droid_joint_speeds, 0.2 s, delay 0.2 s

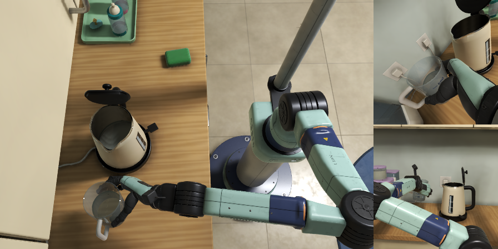R joints -5 64 -92 104 59 23 84, 302 -562 168, 46 -75 -47, -88 -45 -14, 82, tips 14 -2 125, 21 95 126, 4 95 125, -13 92 121, -28 93 108. Camera 438 -359 1082, -37 1 -93, 1 100 0

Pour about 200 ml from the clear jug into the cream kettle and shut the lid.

[0.14, -0.13, -0.29, -0.19, -0.14, 0.62, 0.52, 0.30, 0.007, 0.003, -0.004, -0.005, 0.001, 0.000, 0.000, 0.000, 0.000, 0.000, 0.000, 0.000, 0.000, 0.000, 0.000]
